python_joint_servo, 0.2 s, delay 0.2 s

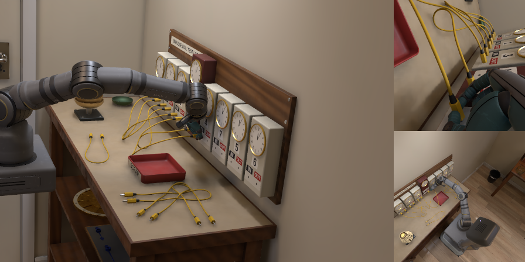R joints 45 60 50 59 2 62 -119, 624 -75 103, 45 1 -89, -2 100 0, 1, tips 16 29 90, 16 47 92, 6 38 52. Torso joints 533. Base. Camera -152 -1728 760, 40 86 -33, 92 -39 9
arm.servo_j([0.780, 1.045, 0.879, 1.026, 0.033, 1.085, -2.073])
arm.gripper.move(0.001)
arm.move_thumb(0.016, 0.029, 0.090)
arm.move_index(0.016, 0.047, 0.092)
arm.move_middle(0.006, 0.038, 0.052)
torso.move(0.533)
base.move(0.000, 0.000, 0.000)

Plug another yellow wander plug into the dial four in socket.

arm.servo_j([0.747, 1.073, 0.869, 0.954, 0.025, 1.108, -2.067])
arm.gripper.move(0.000)
arm.move_thumb(0.018, 0.051, 0.075)
arm.move_index(0.021, 0.025, 0.074)
